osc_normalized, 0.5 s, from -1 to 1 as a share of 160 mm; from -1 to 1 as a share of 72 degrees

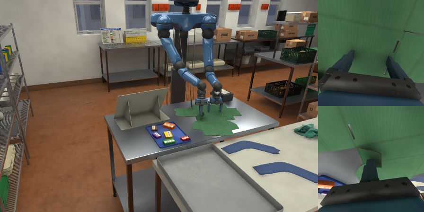R 676 -2 49, 29 -4 -96, 11 99 -1, 0. L 574 159 15, 0 0 -100, 11 99 0, 93. Base. Camera 2341 -632 927, -89 15 -42, 16 99 2

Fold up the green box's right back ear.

[0.005, 0.053, -0.138, 0.000, 0.000, 0.000, 0.97, 0.000, 0.000, 0.000, 0.000, 0.000, 0.000, -1.00, 0.000, 0.000, 0.000]
